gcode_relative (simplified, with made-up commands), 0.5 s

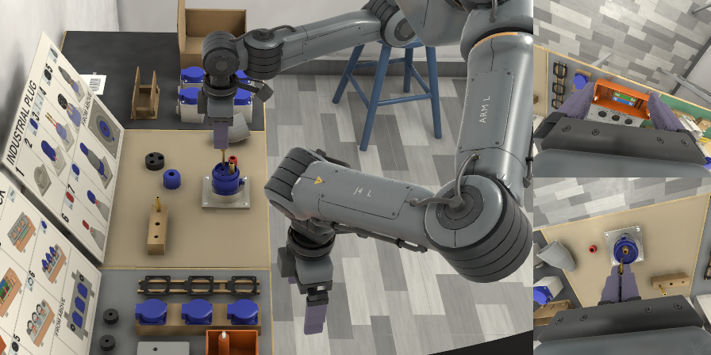R 336 -215 138, 0 0 -100, 18 98 0, 8. L 290 290 212, 0 0 -100, 0 100 0, 94. Base. Camera 573 1152 1271, -18 -73 -66, -98 21 3

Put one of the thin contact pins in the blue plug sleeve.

T1 G91 G1 X1.3 Y0.0 Z-30.1 A-0.7 B-0.1 C-0.5 S0.0
